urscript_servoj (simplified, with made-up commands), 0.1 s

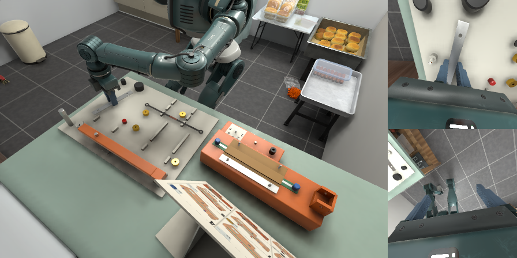R joints 147 49 -116 110 -50 97 -125, 357 -214 268, 0 0 -100, 0 -100 0, 110. L joints 82 25 -82 81 -98 94 62, 524 109 21, 0 0 -100, -12 99 0, 19. Torso joints 252. Base. Camera 649 726 561, -41 -46 -79, -77 64 2
right: servoj([2.5653, 0.8468, -2.0167, 1.9186, -0.8761, 1.6936, -2.1745])
right: rq_move(0)
left: servoj([1.4354, 0.4416, -1.4244, 1.4197, -1.7069, 1.6392, 1.0856])
left: rq_move(210)
set_torso([0.252])
set_base([0.000, 0.000, 0.0000])

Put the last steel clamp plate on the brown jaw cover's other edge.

right: servoj([2.5661, 0.8462, -2.0163, 1.9191, -0.8755, 1.6937, -2.1734])
left: servoj([1.4683, 0.4817, -1.4041, 1.4667, -1.6822, 1.6731, 1.0573])
left: rq_move(222)
set_base([0.000, 0.000, -0.0002])
